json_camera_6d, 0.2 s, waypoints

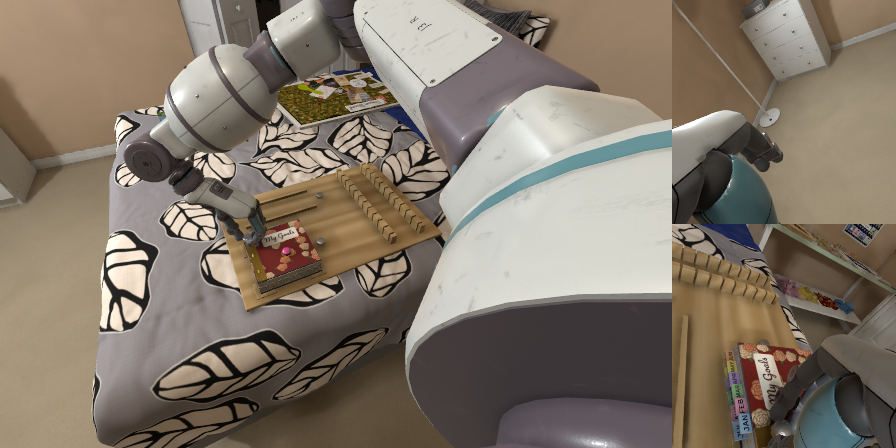R -215 27 716, 1 70 71, 98 13 -15, 13, tips 21 41 153, 34 75 154, 9 73 154. L -712 200 113, 0 71 71, 87 35 -35, 119, tips 22 14 152, 30 -130 154, 6 -130 154. Base. Head -60 45. Camera 1295, 0 -71 -71
{"right": {"position": [-0.215, 0.027, 0.716], "rotation": [0.199, -0.697, 0.689, 0.980, 0.133, -0.149], "gripper": 0.013, "thumb": [0.021, 0.041, 0.153], "index": [0.034, 0.075, 0.154], "middle": [0.009, 0.073, 0.154]}, "left": {"position": [-0.712, 0.200, 0.113], "rotation": [0.499, -0.612, 0.613, 0.867, 0.352, -0.353], "gripper": 0.119, "thumb": [0.022, 0.014, 0.152], "index": [0.030, -0.130, 0.154], "middle": [0.006, -0.130, 0.154]}, "base": [0.000, 0.000, 0.000], "head": [-1.048, 0.784]}

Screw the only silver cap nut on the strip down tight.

{"right": {"position": [-0.214, 0.026, 0.717], "rotation": [0.609, -0.565, 0.557, 0.793, 0.422, -0.439], "gripper": 0.000, "thumb": [0.022, 0.054, 0.149], "index": [0.033, 0.069, 0.152], "middle": [0.009, 0.067, 0.152]}, "left": {"position": [-0.711, 0.200, 0.112], "rotation": [0.499, -0.612, 0.614, 0.867, 0.353, -0.353], "gripper": 0.119, "thumb": [0.022, 0.014, 0.152], "index": [0.030, -0.130, 0.154], "middle": [0.006, -0.130, 0.154]}, "base": [0.000, 0.000, 0.000], "head": [-1.046, 0.785]}
